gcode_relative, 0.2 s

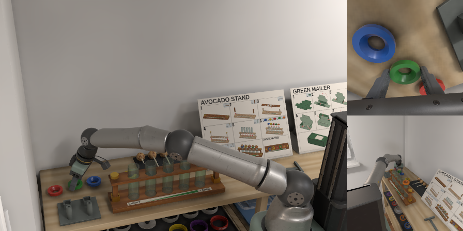R 668 -486 21, 30 -17 -94, 50 86 0, 55. Base. Camera 765 865 985, -30 -84 -45, -95 33 3

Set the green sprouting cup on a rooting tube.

G91 G1 X-0.7 Y0.0 Z3.9 A0.0 B0.0 C0.0 S49.2
